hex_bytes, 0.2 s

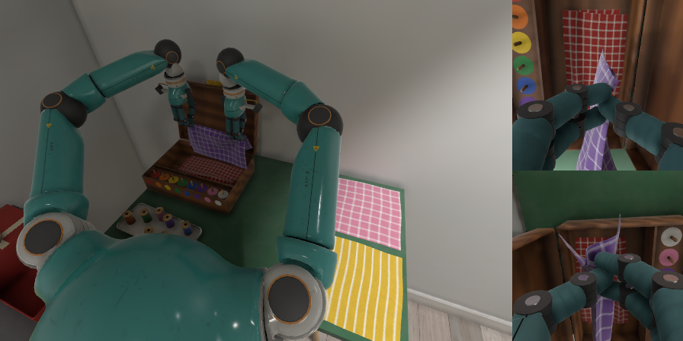R -66 474 684, 2 100 6, -38 7 -92, 0, tips 0 4 141, 12 6 146, -12 5 143. L -244 470 757, 2 100 7, 38 -8 92, 0, tips 0 9 143, 12 3 144, -12 1 145. Base. Camera 1479, -2 68 74, 100 3 0

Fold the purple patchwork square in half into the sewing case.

6E18087FD800800800FFF800800800800800800800800800915802804800800800FFF800800800800800800800800800800800800
